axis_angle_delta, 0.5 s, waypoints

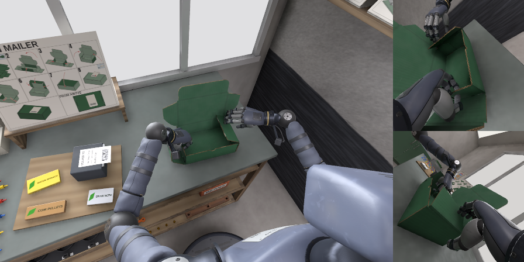R 586 -143 91, 45 49 -74, 7 81 58, 71, tips 15 4 125, 21 91 125, 4 90 125, -12 91 121, -27 93 108. L 544 99 30, 3 1 -100, -34 94 0, 0, tips 15 -37 105, 20 -51 108, 6 -45 63, -10 -43 56, -22 -42 50. Base. Camera 93 216 810, 55 -21 -81, -27 -96 7

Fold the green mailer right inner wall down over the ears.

right position: 0.3 2.2 -2.6; rotation: 0.90 -0.26 0.36 7.3; gripper: 3.3; thumb: 0.1 2.8 -0.3; index: 0.0 -1.8 -0.1; middle: 0.0 -1.1 -0.1; ring: 0.0 -0.7 0.0; little: 0.0 -0.6 0.2
left position: 0.0 0.1 -0.8; rotation: 0.37 0.80 0.47 0.7; gripper: 0.1; thumb: 1.0 -2.2 -1.4; index: 0.4 1.9 -1.5; middle: 0.0 0.0 0.0; ring: 0.0 0.0 0.0; little: 0.0 0.0 0.0
base: 0.0 0.0 0.0
